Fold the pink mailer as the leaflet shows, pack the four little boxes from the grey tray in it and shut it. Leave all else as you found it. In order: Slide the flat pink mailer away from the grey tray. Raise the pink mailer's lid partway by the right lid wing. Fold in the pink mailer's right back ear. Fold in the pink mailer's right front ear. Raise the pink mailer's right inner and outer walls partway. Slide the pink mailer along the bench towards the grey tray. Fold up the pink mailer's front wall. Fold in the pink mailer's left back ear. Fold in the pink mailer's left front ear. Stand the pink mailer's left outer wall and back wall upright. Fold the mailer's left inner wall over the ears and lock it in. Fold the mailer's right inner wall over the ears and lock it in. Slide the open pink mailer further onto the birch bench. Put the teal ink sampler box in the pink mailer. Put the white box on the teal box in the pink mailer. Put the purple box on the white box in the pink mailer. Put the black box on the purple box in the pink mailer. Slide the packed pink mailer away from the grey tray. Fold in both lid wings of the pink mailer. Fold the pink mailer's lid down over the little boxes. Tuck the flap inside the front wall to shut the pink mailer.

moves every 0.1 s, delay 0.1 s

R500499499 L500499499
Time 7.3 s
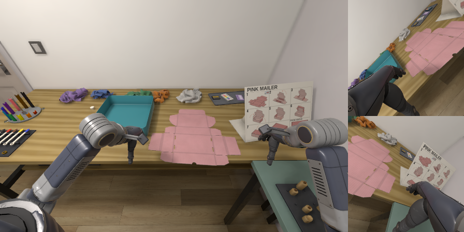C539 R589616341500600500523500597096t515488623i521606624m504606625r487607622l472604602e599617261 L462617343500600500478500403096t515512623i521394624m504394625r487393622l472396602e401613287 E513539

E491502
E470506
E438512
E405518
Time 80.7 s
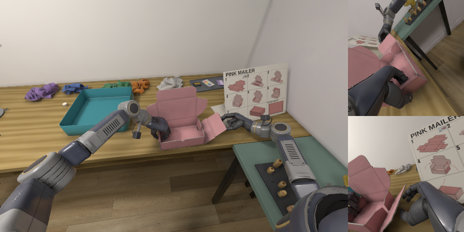C544 R560635375414550503497489599027t515528623i524570625m506570624r490540565l479539559e596619271 L482646364499599512401500488017t515472624i523439625m506439625r490459560l478461560e414597294 E490543

R468490493517501496500t500494501m500502501 Li500504500m500505500
R473493493518501496500 Li500504500m500505500
R478499494518500496500 Li500504500m500502500r500500505
R482503495518500496500 Lm500499500
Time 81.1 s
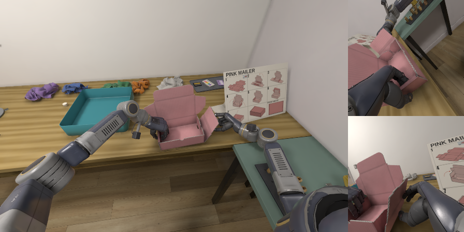C544 R545633373417553517495463593033t515523624i523571626m506571625r490540566l478539560e589626265 L481646364499599512401500486012t515471624i524444625m506445626r490460561l478461560e414597294 E490543

R486504495518500496500 Lt501490497i499504498m500505497r500500504l501500499
R489503495518501496500 Lt502476492i498510495m499511494r500500502l501500497
R491503494519501497500 Lt504464484i496517492m498518490r500499500
R493503495518500496500i501499499 Lt505462481i496519491m498519489r500499498l501500497
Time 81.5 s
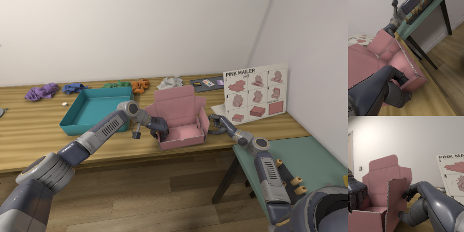C544 R539634372420551532493439579034t515523624i524572626m506571625r490540566l478539560e577633260 L481646364499599511401500486005t515466623i523447624m506447624r490459560l479461558e414597294 E490543

R494503496514498494500 Lt505462480r500499498l501499498
R494501497511495491500i500497499e505497504 Li498518491r500499498l501499498
R494500498508493487500e514494508 Lr500499498l500500498
R494499499505492484500e518492510 Lr500499498l500500498
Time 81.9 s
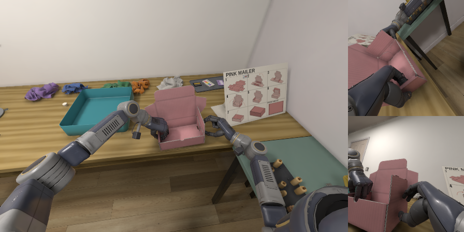C544 R538635371424552539483426565033t515523624i524571625m506571625r490540566l478539560e573635259 L481646364499599511401500487003t514466623i523447624m506448624r490457558l479460555e414597294 E490543

R491499499502492483500e520490512
R489499498501491483500i501500501 Ll500499498
R488500497501490482500
R487502497502489482500i502504502
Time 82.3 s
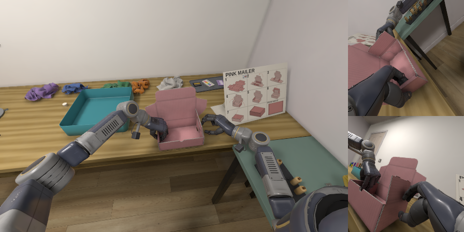C544 R537635371435568534459430559031t515523624i522565624m506571625r490540566l478539560e581631264 L481646364498599511401500486003t515466623i523448624m506448624r490457556l478459553e413598294 E490543

R486503497502488483500i503508502 Li496516492l500499499
R485504497501488483500i503512503
R485504496501488483500i504515504
R486504496500489484500i504518504e516482519
